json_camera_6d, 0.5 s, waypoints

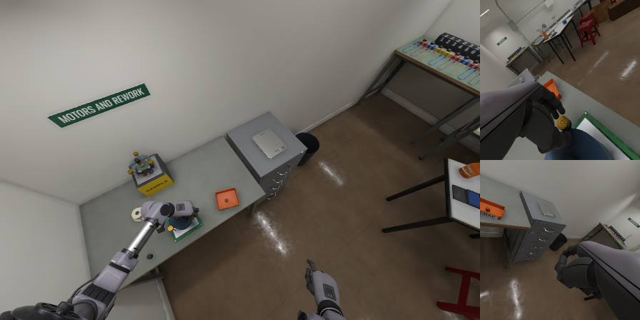R 261 452 632, 0 50 86, 31 -82 48, 0, tips 32 78 94, 26 110 121, 5 41 64, -11 37 59, -27 36 54. L -263 293 886, -1 51 86, -96 25 -15, 32, tips 15 -24 124, 23 -70 125, 5 -70 125, -11 -41 63, -27 -38 58. Base. Camera 1019, 0 -50 -87
{"right": {"position": [0.261, 0.452, 0.632], "rotation": [-0.951, -0.265, 0.157, 0.308, -0.823, 0.478], "gripper": 0.000, "thumb": [0.032, 0.078, 0.094], "index": [0.026, 0.110, 0.121], "middle": [0.005, 0.041, 0.064], "ring": [-0.011, 0.037, 0.059], "little": [-0.027, 0.036, 0.054]}, "left": {"position": [-0.263, 0.293, 0.886], "rotation": [0.295, 0.826, -0.481, -0.956, 0.251, -0.154], "gripper": 0.032, "thumb": [0.015, -0.024, 0.124], "index": [0.023, -0.070, 0.125], "middle": [0.005, -0.070, 0.125], "ring": [-0.011, -0.041, 0.063], "little": [-0.027, -0.038, 0.058]}, "base": [0.000, 0.000, 0.000]}

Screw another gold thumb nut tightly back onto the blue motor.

{"right": {"position": [0.261, 0.452, 0.631], "rotation": [-0.951, -0.264, 0.158, 0.308, -0.823, 0.477], "gripper": 0.000, "thumb": [0.032, 0.078, 0.094], "index": [0.027, 0.110, 0.121], "middle": [0.005, 0.040, 0.064], "ring": [-0.011, 0.038, 0.058], "little": [-0.027, 0.036, 0.054]}, "left": {"position": [-0.262, 0.293, 0.886], "rotation": [0.970, 0.212, -0.119, -0.243, 0.838, -0.489], "gripper": 0.032, "thumb": [0.015, -0.024, 0.124], "index": [0.022, -0.070, 0.125], "middle": [0.005, -0.070, 0.125], "ring": [-0.012, -0.041, 0.065], "little": [-0.027, -0.037, 0.059]}, "base": [0.000, 0.000, 0.000]}
